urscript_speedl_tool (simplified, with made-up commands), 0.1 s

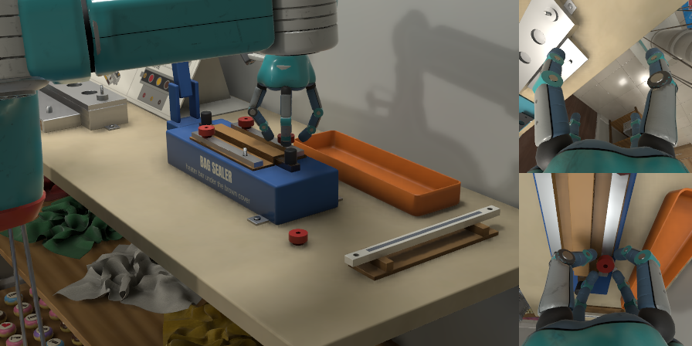R 31 404 1235, -1 100 0, 100 1 -5, 36, tips 0 -25 123, 25 0 123, 0 24 123, -25 0 123. L -423 304 1494, 0 100 0, 63 0 -78, 126, tips 0 73 123, 73 0 123, 0 -73 123, -73 0 123. Camera 495, -1 35 94, 100 2 0

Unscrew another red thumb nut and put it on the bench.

right: speedl(in_tool([0.000, 0.000, 0.000, -0.02, 0.03, 2.26]), a=5)
right: rq_move(181)
right: set_thumb([0.000, 0.000, 0.000])
right: set_index([0.000, 0.000, 0.000])
right: set_middle([0.000, 0.000, 0.000])
right: set_ring([0.000, 0.000, 0.000])
left: speedl(in_tool([0.000, 0.000, 0.000, 0.00, 0.00, 0.00]), a=5)
left: rq_move(0)
left: set_thumb([0.000, 0.000, 0.000])
left: set_index([0.000, 0.000, 0.000])
left: set_middle([0.000, 0.000, 0.000])
left: set_ring([0.000, 0.000, 0.000])
